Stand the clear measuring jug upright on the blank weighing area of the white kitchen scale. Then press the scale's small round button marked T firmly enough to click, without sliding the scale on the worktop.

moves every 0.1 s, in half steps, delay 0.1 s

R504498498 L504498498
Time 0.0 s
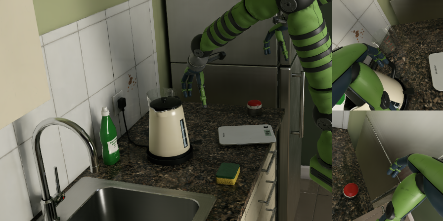C522 R608643732500600500461500592118t515472641i523610644m506610644e701560666 L516655650500600500539500408118t515527641i523390644m506390644e584555567

Lt500501499i500498499
Lt500507496i500491495m500495497
Lt500514492i500483489m500488493
R502498500 Lt500519486i500482487m500486490
Lt500516488i500488490m500485489
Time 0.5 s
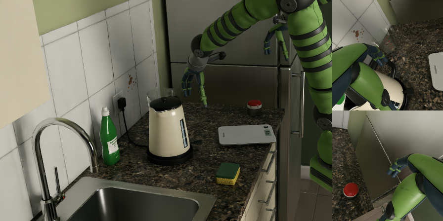C522 R608643732500600500461500592118t515472641i523610644m506610644e701560666 L516655650500600500539500408118t515534637i523381639m506385641e584555567

Li500491493m500490492
Lt500504496i500495496m500490493
hold
Lt500501499i500500501m500499500
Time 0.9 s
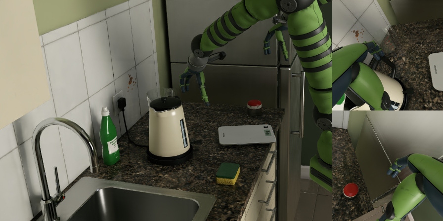C522 R608643733500600500461500592118t515472641i523610644m506610644e701560666 L516655650500600500539500408118t515550625i523366627m506367628e584555567

L502494506t500496504i500505504m500505504
L500488516500498502500t500496505
L496480536500496504500t500497503i500503501m500501500
L492472556500496506500t500488508i499509504m500505501
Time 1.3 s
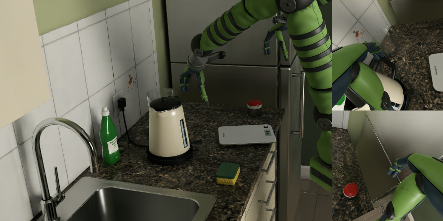C522 R608643733500600500461500592118t515472641i523610644m506610644e701560666 L516654652500600500540500408118t515547629i523370630m506371631e583555568

L489466578502494506500t500497502i500501501m500501501
L483466594502492508500t500490506i500507503m500505502
L477470602502492508500t500505496i500497499m500499500
L473476608502492510500m500499500
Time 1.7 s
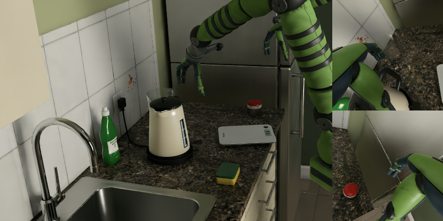C522 R608643733500600500461500592118t515472641i523610644m506610644e701560666 L513648668496600500544502410118t515539634i523376633m506374632e577556576

L467484606502492510500t500507496
L465488608502492510500i500498500
L463494606502492508500
L463496604502490508500
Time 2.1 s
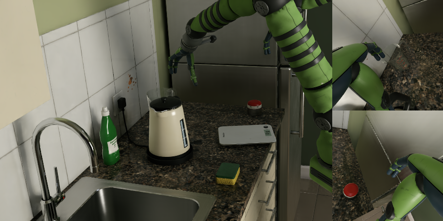C522 R608643733500600500461500592118t515472641i523610644m506610644e701560666 L506646686491600500548505412118t515545630i523372632m506372632e571560587

L461500604502490510500
L461504604502492510500
L459514602502492510500
L457524598504492510500
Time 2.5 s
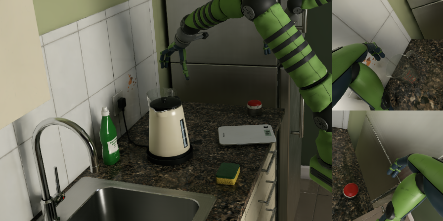C522 R608643733500600500461500592118t515472641i523610644m506610644e701560666 L497647709486599500553508416118t515546630i523371632m506372632e565569610

L457540592504492510500
L457556582502492510500
L463568566502494510500
L468570548502496508500
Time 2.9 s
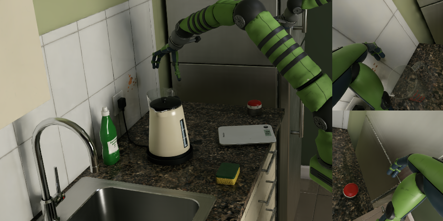C522 R608643733500600500461500592118t515472641i523610644m506610644e701560666 L489654724481598500557511418118t515546630i523371632m506372632e562577623

L476560528
L484544516
L492524506
L500510502
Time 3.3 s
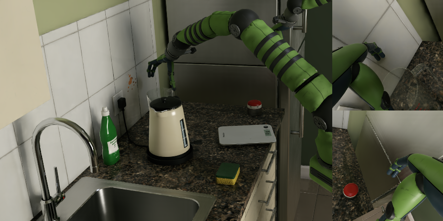C522 R608643733500600500461500592118t515472641i523610644m506610644e701560666 L483666732478598501558514420118t515546630i523371632m506372632e560587634

hold
hold
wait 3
L504494498
L504492496
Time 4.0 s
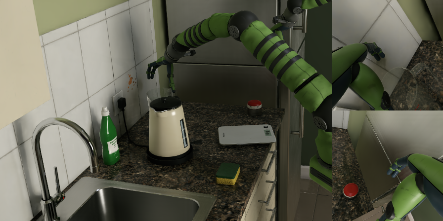C522 R608643733500600500461500592118t515472641i523610644m506610644e701560666 L483667732478597501558514419118t515546630i523371632m506372632e560587634

hold
L504496498
hold
hold
L502504498t500496503i500503502m500501502
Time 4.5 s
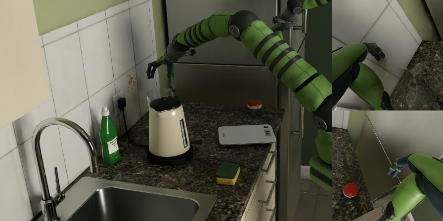C522 R608643733500600500461500592118t515472641i523610644m506610644e701560666 L483667732478597501558514419118t515546630i523371632m506372632e560587633

L500514498t500493505i500506504m500504504
L498530496m500505504
L494542496i500505504m500506504
L494546496t500498501i500505503m500506503
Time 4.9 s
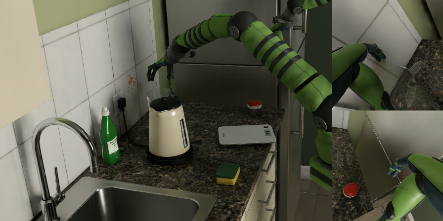C522 R608643733500600500461500592118t515472641i523610644m506610644e701560666 L482671731478597501558514420118t515540634i523377636m506376636e559589635

L496542496t500498501i500505503m500505503
L498530496i500505503m500505503
L500520496i500504503m500504503
Li500504503m500504503
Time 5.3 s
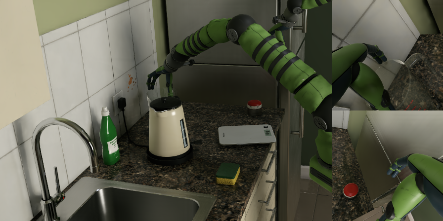C522 R608643733500600500461500592118t515472641i523610644m506610644e701560666 L481678731478597501558514419118t515538635i523382639m506382639e559591636

L502502498i500505503m500505503
Li500505503m500505503
Lt500505497i500506502m500505502
Li500501500m500505501
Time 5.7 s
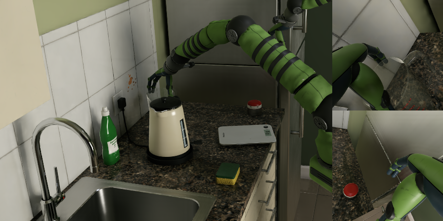C522 R608643733500600500461500592118t515472641i523610644m506610644e701560666 L481680731478597501558514419118t515535637i523388643m506388643e558592637

Lm500505500
Lm500505500
Lt500499501m500499500
Lt500495503i500503501m500500501
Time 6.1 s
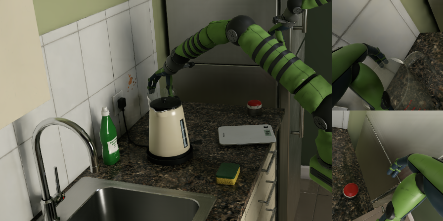C522 R608643733500600500461500592118t515472641i523610644m506610644e701560666 L481680731478597501558514419118t515542633i523389643m506394644e558592637

Lt500491505i500507501m500502500
Lt500488506i500510502m500505500
Lt500500499i500502500m500501500
Lt500496502i501500500
